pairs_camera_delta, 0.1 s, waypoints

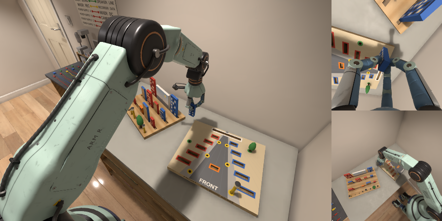R 142 -24 766, 9 68 73, 65 -60 48, 8, tips 0 -21 146, 6 4 144, -5 4 145. Base. Camera 683, -3 -74 -67

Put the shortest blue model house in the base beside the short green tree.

position x=+105 y=+51 z=-35 rotation rx=-1.0 ry=-2.1 rz=-1.8 grip=-8 thumb thumb_x=+0 thumb_y=+13 thumb_z=-6 index index_x=-13 index_y=-8 index_z=-9 middle middle_x=+12 middle_y=-9 middle_z=-9 | base forward=+0 left=+0 turn_left=+0.0
